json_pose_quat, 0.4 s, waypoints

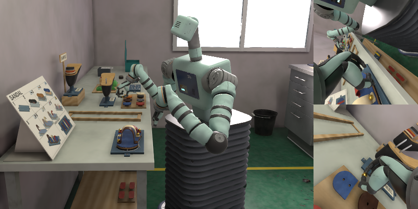R 284 -503 52, 3 8 -100, 94 -34 0, 3, tips 15 27 90, 16 48 92, 5 37 58. L 364 90 68, 30 -15 -94, 46 89 0, 11, tips 15 -23 90, 14 -56 92, 5 -37 62. Base. Camera 1001 1307 548, -45 -85 -27, -88 47 1
{"right": {"position": [0.284, -0.503, 0.052], "rotation": [0.025, -0.817, -0.576, -0.037], "gripper": 0.003, "thumb": [0.015, 0.027, 0.090], "index": [0.016, 0.048, 0.092], "middle": [0.005, 0.037, 0.058]}, "left": {"position": [0.364, 0.090, 0.068], "rotation": [0.167, 0.231, 0.958, -0.039], "gripper": 0.011, "thumb": [0.015, -0.023, 0.090], "index": [0.014, -0.056, 0.092], "middle": [0.005, -0.037, 0.062]}, "base": [0.000, 0.000, 0.000]}

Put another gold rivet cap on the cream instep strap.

{"right": {"position": [0.348, -0.356, 0.056], "rotation": [0.037, -0.692, -0.720, -0.038], "gripper": 0.000, "thumb": [0.015, 0.029, 0.089], "index": [0.016, 0.046, 0.091]}, "left": {"position": [0.364, 0.090, 0.069], "thumb": [0.015, -0.022, 0.091], "index": [0.014, -0.056, 0.091]}}
